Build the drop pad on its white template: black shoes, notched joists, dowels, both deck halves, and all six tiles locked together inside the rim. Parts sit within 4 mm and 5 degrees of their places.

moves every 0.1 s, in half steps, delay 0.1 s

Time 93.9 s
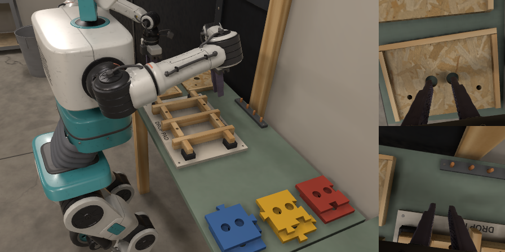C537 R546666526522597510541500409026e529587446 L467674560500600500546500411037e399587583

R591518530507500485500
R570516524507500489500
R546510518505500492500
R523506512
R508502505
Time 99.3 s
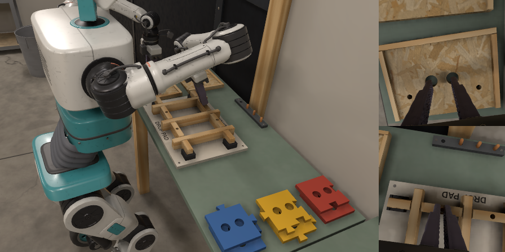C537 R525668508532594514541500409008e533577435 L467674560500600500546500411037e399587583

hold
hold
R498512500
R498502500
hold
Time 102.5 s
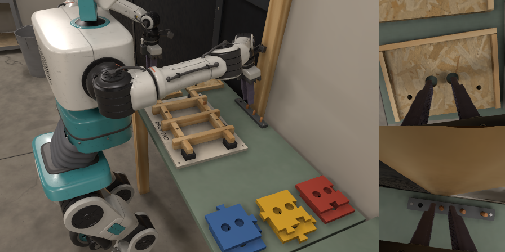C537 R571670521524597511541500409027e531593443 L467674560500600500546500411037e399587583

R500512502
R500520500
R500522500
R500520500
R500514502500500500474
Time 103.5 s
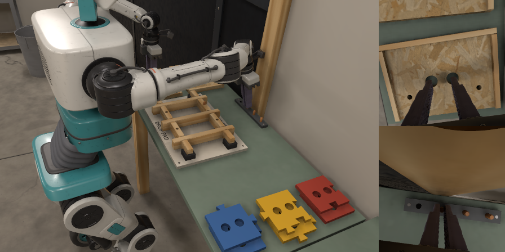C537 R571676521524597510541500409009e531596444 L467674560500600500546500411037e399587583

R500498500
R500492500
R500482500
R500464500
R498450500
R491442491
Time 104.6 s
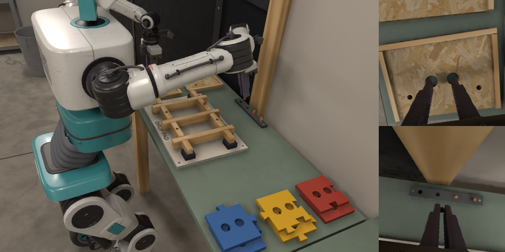C537 R562659510525596511541500409009e537580427 L467674560500600500546500411037e399587583

R422508413
R422510415
R429512424
R440510435e502486456
R458508454e499488470
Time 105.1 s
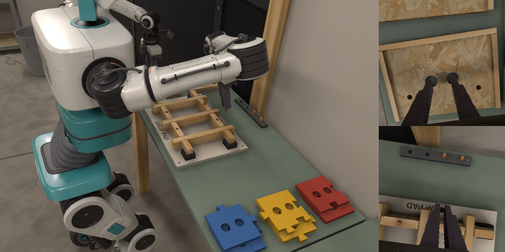C537 R541661488524596511541500409009e540574409 L467674560500600500546500411037e399587583

R473506472
R489504487
hold
hold
hold
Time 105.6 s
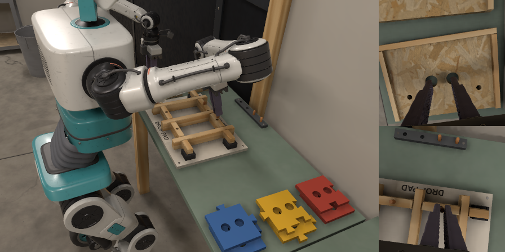C537 R537662483524597510541500409009e540574407 L467674560500600500546500411037e399587583

R498508502
R498514502
R498516500
R500514500
R500516500
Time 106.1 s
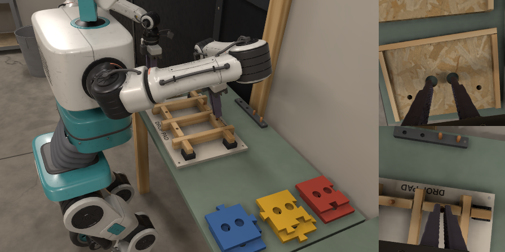C537 R536665483524597511541500409009e540575408 L467674560500600500546500411037e399587583

R500520500
R500526498500498502500
R500530498
R498532498
R498532498
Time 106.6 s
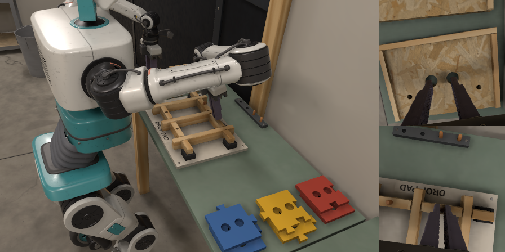C537 R537667483525596512542500409009e541577408 L467674560500600500546500411037e399587583

R498528498
R498520498
R498512498
R498504498
R498502498
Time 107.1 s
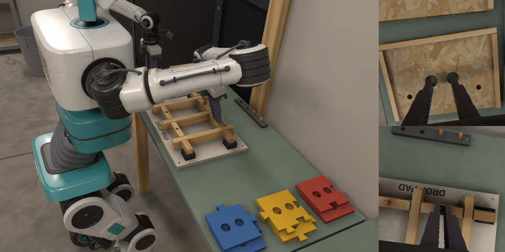C537 R536668483524596511542500409009e541577408 L467674560500600500546500411037e399587583

hold
hold
hold
R498502498500500500510
hold
hold
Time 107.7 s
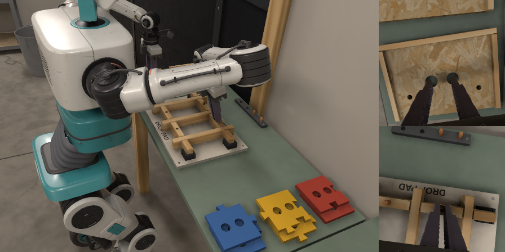C537 R536668483524596511542500409009e541577408 L467674560500600500546500411037e399587583

hold
hold
hold
R502500500498500504500
R502496500497500508500
R502490500491502517500
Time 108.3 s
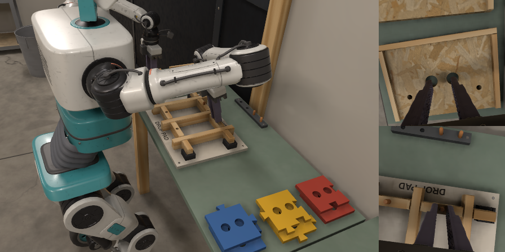C537 R536668483522597510542500409019e541578408 L467674560500600500546500411037e399587583

R500482500486502527500
R500482502487500529500
R500486502490498521500
R498492500495500512482
R500498500498500504500
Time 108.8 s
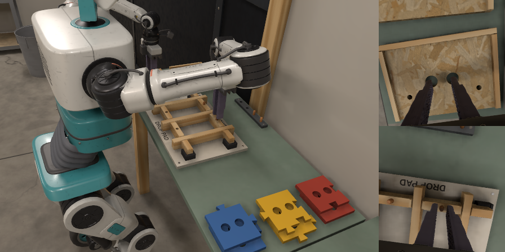C537 R536664483501600500541500409019e541580410 L467674560500600500546500411037e399587583

R502500500
R500500500
hold
hold
R500504500
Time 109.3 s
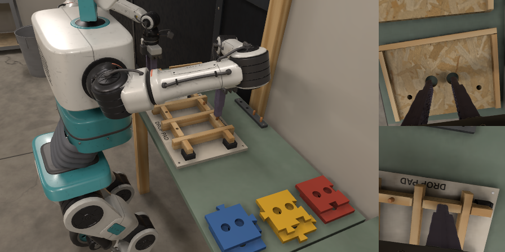C537 R536664483500600500542500409000e541580410 L467674560500600500546500411037e399587583

R500510500
R500516500
R500520500
R500526498e501504506
R502534498
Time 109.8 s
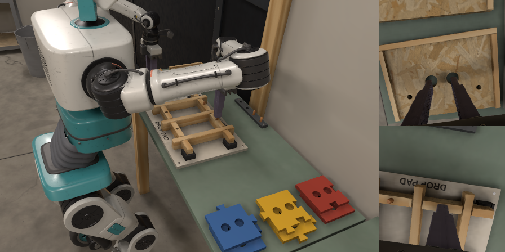C537 R536666483500600500541500409000e541580411 L467674560500600500546500411037e399587583

R502534498
R502534498
R502526498
R502512498
R502506498
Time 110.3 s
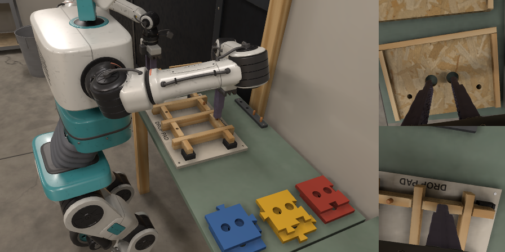C537 R536666483500600500541500409000e541580411 L467674560500600500546500411037e399587583

R502504498
hold
hold
hold
R502496498
R504486500
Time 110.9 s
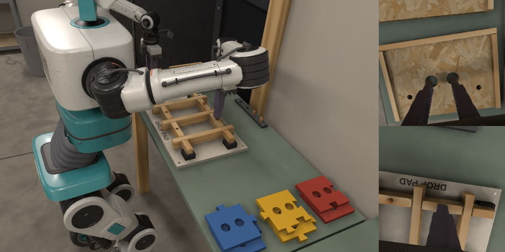C537 R536666483500600500541500409000e541580410 L467674560500600500546500411037e399587583

R510464505
R523448508500500498526
R546456516502500498500
R568476524502500498500
R587498528502500496500
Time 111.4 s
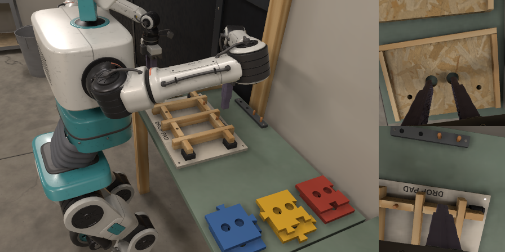C537 R546656487501600501541500409000e540577412 L467674560500600500546500411037e399587583

R597514534501500494500
R602532535503500494500e496526547
R599546533503500494500
R591552530503500494500
R579550527503500494500
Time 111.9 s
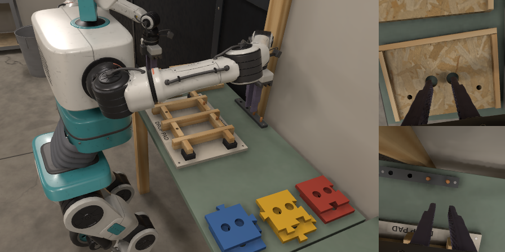C537 R573665495505600503541500409026e539587425 L467674560500600500546500411037e399587583

R556538519501500494500
R533524513
R517510507502500496500
hold
R502500500
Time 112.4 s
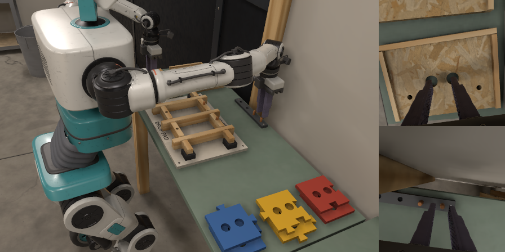C537 R581671498508600504541500409026e537592432 L467674560500600500546500411037e399587583

hold
R500502500
R500508500
R502514500
R502520500
R500524500
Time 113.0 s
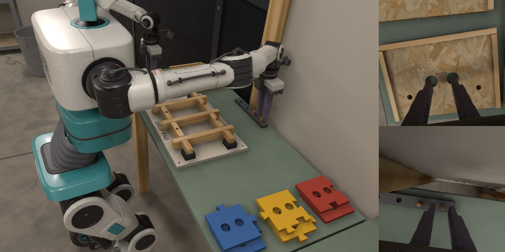C537 R582673498508600504541500409026e537594432 L467674560500600500546500411037e399587583

R498522500
R500514502500500500474
R500508502
hold
hold
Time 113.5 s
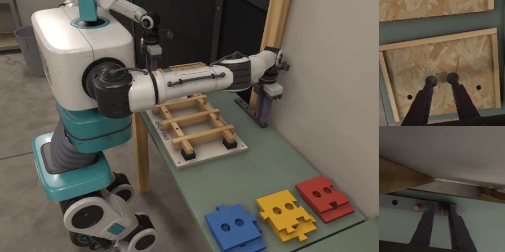C537 R582677498508600504541500409026e537596433 L467674560500600500546500411037e399587583

hold
hold
R500498500
R500488500
R498474498
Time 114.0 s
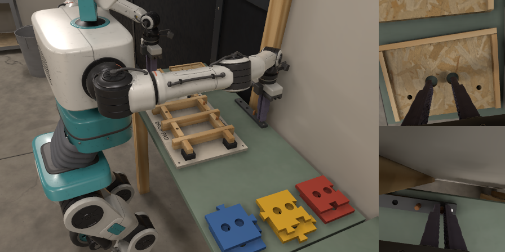C537 R582676498508600504541500409009e537595433 L467674560500600500546500411037e399587583

R488450495
R475428490
R452420480
R429424470
R410444464
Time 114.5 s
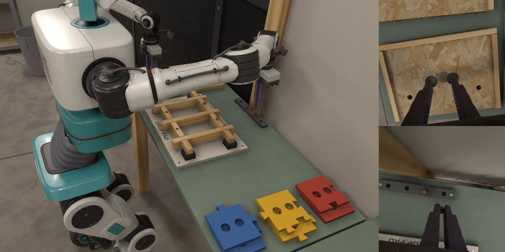C537 R571658494509599504541500409009e540582421 L467674560500600500546500411037e399587583

R400468459e503454440
R396488457
R394502457
R394514459
R394518459
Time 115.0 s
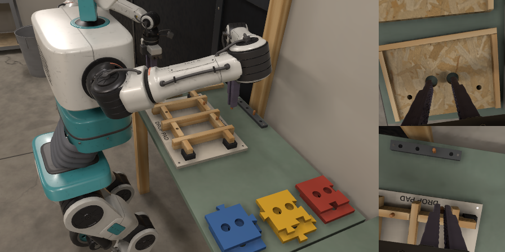C537 R543654483509599504541500409009e540574406 L467674560500600500546500411037e399587583

R394520459
R396518459e497488488
R394520459e496486498
R396520459e497490508
R406520462e497494516
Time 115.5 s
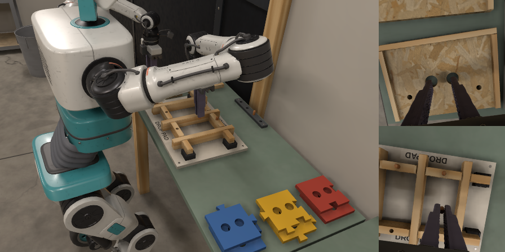C537 R514660472509600504541500409009e539571404 L467674560500600500546500411037e399587583

R421518469e496496522
R444514479
R467508487
R483504493
hold
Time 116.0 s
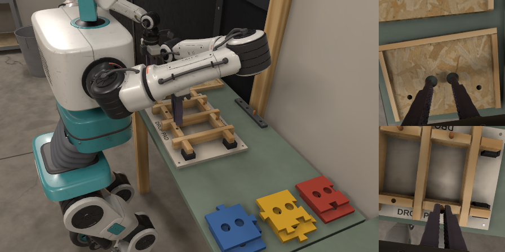C537 R500663466508600504541500409009e538570408 L467674560500600500546500411037e399587583

hold
hold
R502506502
R502512502
R500514500
R500514500
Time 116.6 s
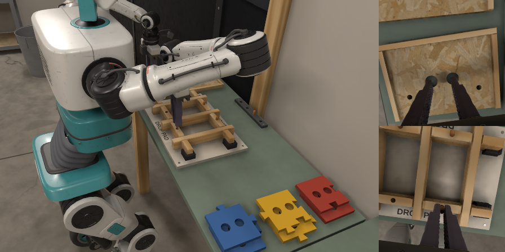C537 R500664467508600504541500409009e539571409 L467674560500600500546500411037e399587583

R500516500
R500518500
R500524500
R500528500
R500528500
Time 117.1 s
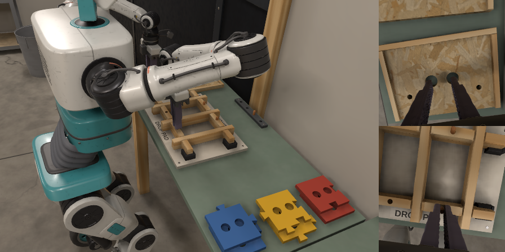C537 R500668467509600504541500409009e539573410 L467674560500600500546500411037e399587583

R500528498
hold
R500520498
R500512498
R500504498
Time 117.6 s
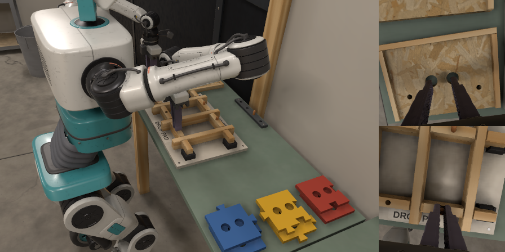C537 R500669467508600504541500409009e540574411 L467674560500600500546500411037e399587583

R500502498
hold
hold
hold
R500502498500500500510
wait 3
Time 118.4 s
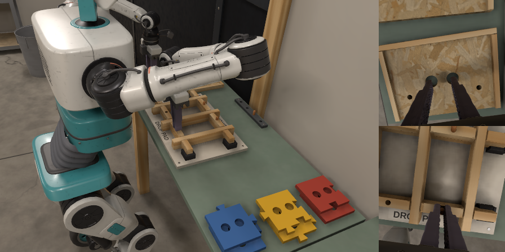C537 R500669467508600504541500409018e540574410 L467674560500600500546500411037e399587583

hold
R500498500498500502500
R500492500498500504500
R500482500497500508500
R500474500495500510500
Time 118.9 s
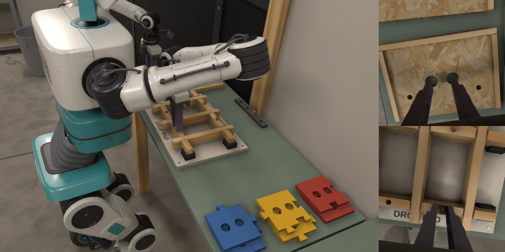C537 R500668467506600503541500409019e540574409 L467674560500600500546500411037e399587583

R500478500497500508500e497490488
R500488500497500506500
R500496500
hold
hold
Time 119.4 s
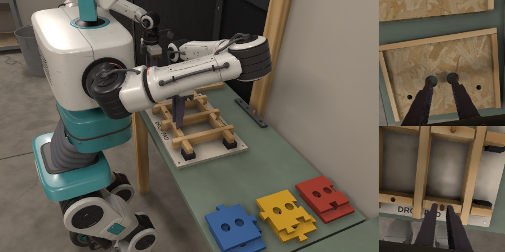C537 R500664467500600500541500409019e539573407 L467674560500600500546500411037e399587583

R500500500500500500482
hold
hold
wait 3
R500504500
R500510500
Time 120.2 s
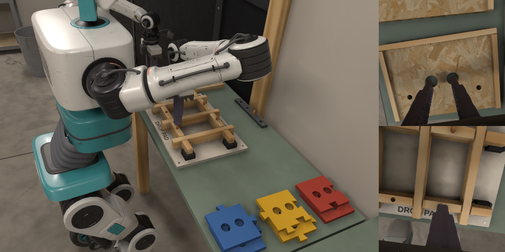C537 R500664467500600500541500409000e539573407 L467674560500600500546500411037e399587583

R500518500
R500524500
R500532500
R500536498
R500534498
